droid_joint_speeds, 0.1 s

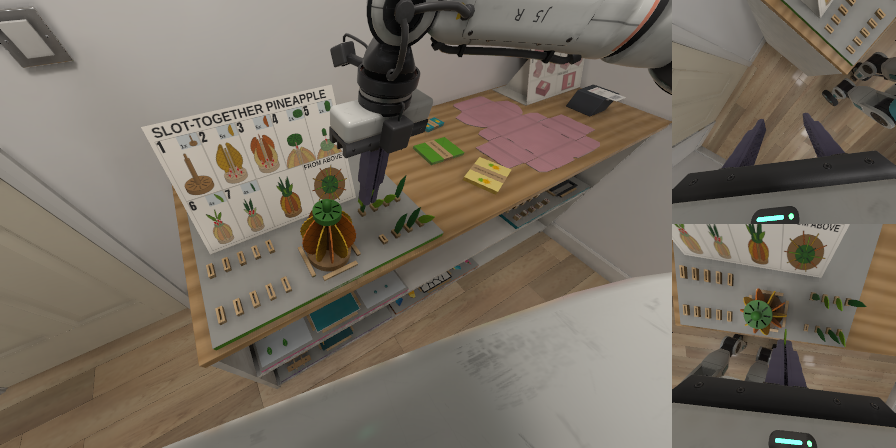R joints 109 44 -96 112 -75 91 58, 412 -171 228, 2 0 -100, 17 -98 0, 2. L joints -12 126 14 88 125 -91 -28, 406 472 332, 0 0 -100, -57 -82 0, 70. Torso joints 370. Base. Head -18 52. Camera 141 -23 532, 59 -19 -79, -31 -95 0

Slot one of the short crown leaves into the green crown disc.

[0.02, -0.46, 0.07, -0.20, 0.09, -0.03, 0.26, 1.00, 0.00, 0.02, 0.01, 0.01, 0.01, 0.00, 0.01, 0.45, -0.001, 0.000, 0.000, 0.00, 0.00, 0.00]
